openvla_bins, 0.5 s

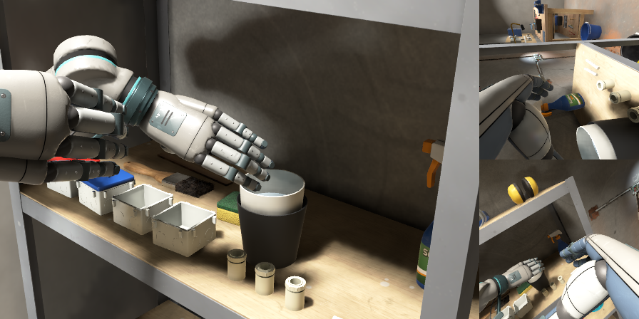R -156 -35 514, -5 6 100, 100 0 5, 93, tips 15 -10 122, 21 103 119, 4 105 123, -13 105 119, -28 101 98. L -21 12 861, 56 41 72, -68 -28 68, 93, tips 15 23 116, 21 -118 110, 4 -119 115, -12 -120 110, -29 -115 88. Camera 532, 1 -92 -38

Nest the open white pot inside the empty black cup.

done
